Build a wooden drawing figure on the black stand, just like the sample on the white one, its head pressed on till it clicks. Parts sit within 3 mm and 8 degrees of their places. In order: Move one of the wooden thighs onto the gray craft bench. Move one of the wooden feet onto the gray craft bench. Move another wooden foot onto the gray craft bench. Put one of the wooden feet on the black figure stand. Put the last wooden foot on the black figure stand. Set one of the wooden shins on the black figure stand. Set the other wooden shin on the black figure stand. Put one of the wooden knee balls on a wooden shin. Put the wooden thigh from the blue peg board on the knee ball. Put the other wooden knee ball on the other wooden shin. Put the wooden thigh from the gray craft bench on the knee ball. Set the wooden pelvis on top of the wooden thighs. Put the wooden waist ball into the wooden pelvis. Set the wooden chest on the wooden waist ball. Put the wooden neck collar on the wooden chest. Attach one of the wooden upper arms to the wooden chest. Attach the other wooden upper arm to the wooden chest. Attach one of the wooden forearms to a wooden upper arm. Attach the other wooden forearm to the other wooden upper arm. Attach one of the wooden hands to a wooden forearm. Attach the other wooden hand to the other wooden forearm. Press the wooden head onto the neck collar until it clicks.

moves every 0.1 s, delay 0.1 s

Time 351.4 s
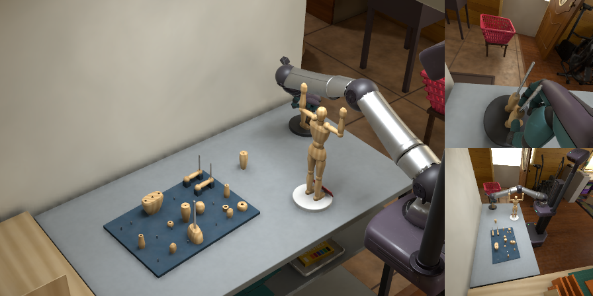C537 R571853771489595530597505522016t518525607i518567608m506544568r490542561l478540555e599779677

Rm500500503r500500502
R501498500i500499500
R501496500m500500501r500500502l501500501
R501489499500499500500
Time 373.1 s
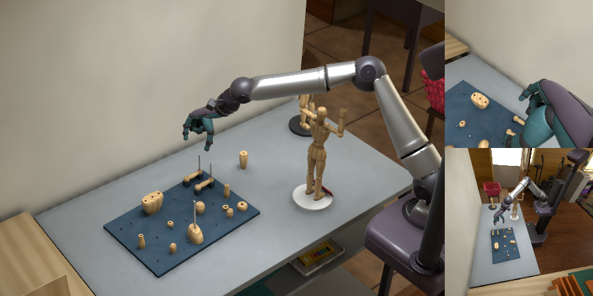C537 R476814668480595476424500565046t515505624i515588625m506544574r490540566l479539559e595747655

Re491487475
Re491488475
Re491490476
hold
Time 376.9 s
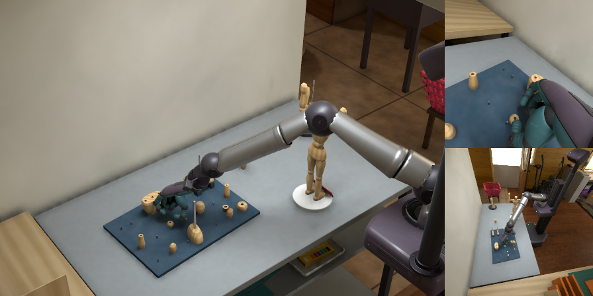C537 R455867639487595473411501545016t517526606i517569607m506544575r490540566l479539560e564772638

hold
hold
hold
hold
R502505500500499500500
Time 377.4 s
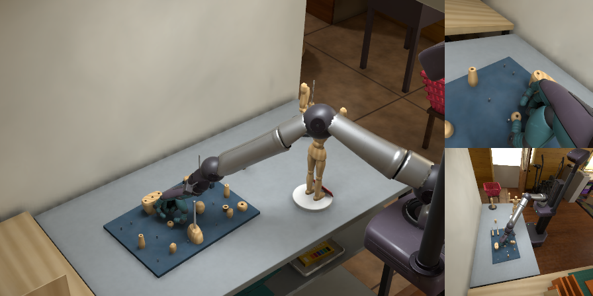C537 R455870639487595473411500545016t517526606i517569607m506544575r490540566l479539560e563774638

R502511499
R502516500
R501515499
R501511500
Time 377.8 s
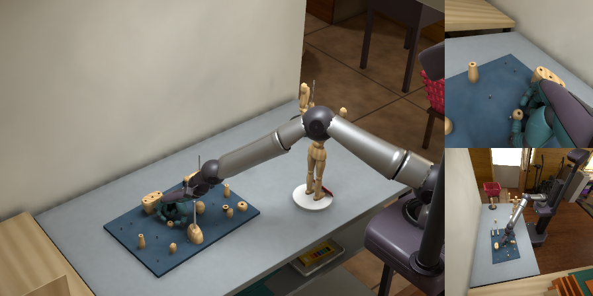C537 R455873639487595473410500544016t517526606i517569607m506544575r490540566l479539560e563776638

R501505500500500501500
hold
hold
hold
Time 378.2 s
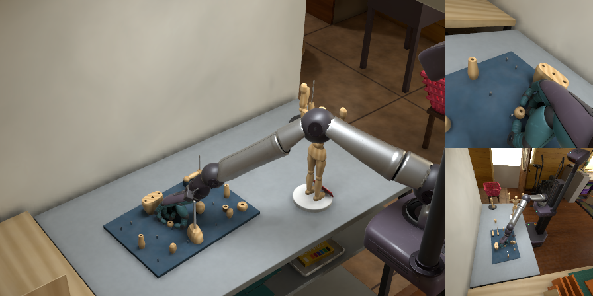C537 R455876639486595473410500544016t517525606i517569607m506544575r490540566l479539560e562778639

Rt500505500i500495500
hold
hold
Ri500495500
hold
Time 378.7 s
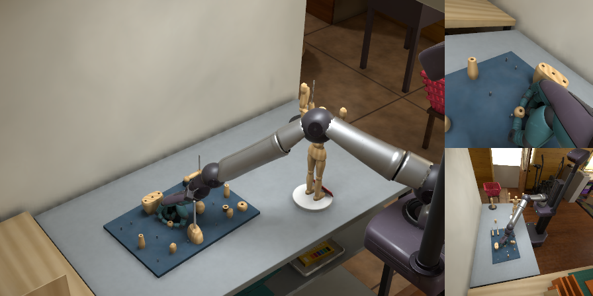C537 R455876639486595473410500544009t517530606i518564607m506544575r490540566l479539560e562778639

Rt500499500i500500501
Ri500499499m500500499r500500499l500500499
Rt500502499i500498498m500500497r500500497l500500497
Rt501503499i501496498
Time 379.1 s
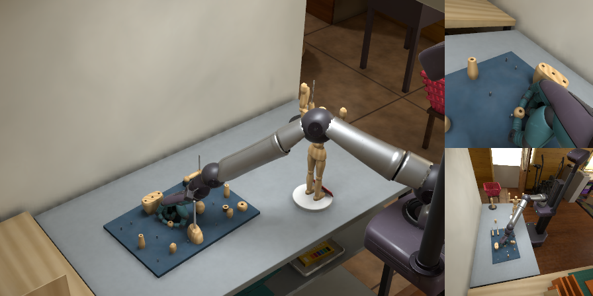C537 R455876639486595473410500544009t517529606i518563608m506544574r490540566l479539559e562778639

Rt500503499m500500497r500500497l501500497
Rm500500497r500500497
Rt500501500i500498500m500500497l500501498
Rm500500497r500501498
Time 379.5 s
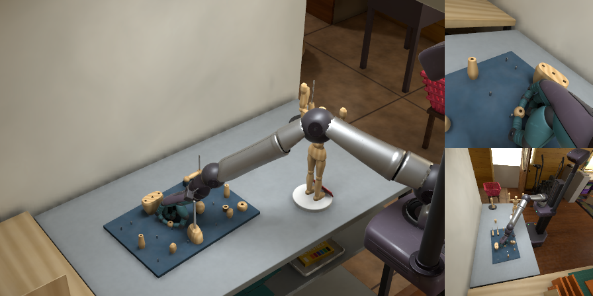C537 R455876639486595473410500544007t518531606i518562607m506544570r490540562l479539556e562778639

hold
Rr500501499
R501493499
R501483499
R501466500500501500500
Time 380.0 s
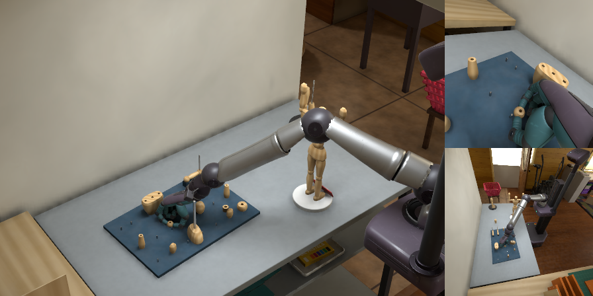C537 R455875639486595473410500544007t518531606i518562608m506544568r490541560l479540555e562778639

R503450502500502500500
R506439504500503500500
R508433507500505500500
R512431511500506500500
